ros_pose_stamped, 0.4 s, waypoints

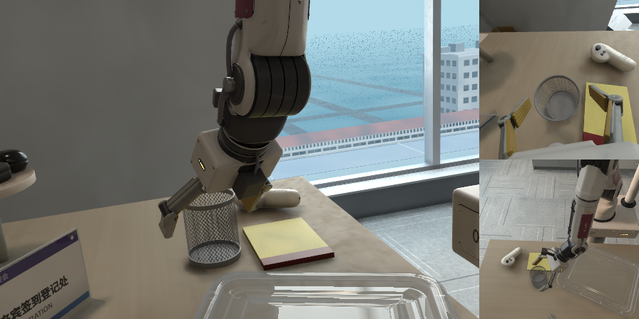R 403 -323 66, 23 -63 -74, -94 -35 0, 129. Camera 469 354 325, -17 -95 -25, -97 20 -10
pose: {position: {x: 0.4030, y: -0.3233, z: 0.0655}, orientation: {x: 0.766, y: -0.533, z: 0.295, w: 0.207}}
gripper: {position: 0.1289}

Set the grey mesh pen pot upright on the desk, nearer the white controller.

pose: {position: {x: 0.4036, y: -0.3248, z: 0.0631}, orientation: {x: 0.764, y: -0.534, z: 0.298, w: 0.204}}
gripper: {position: 0.0729}
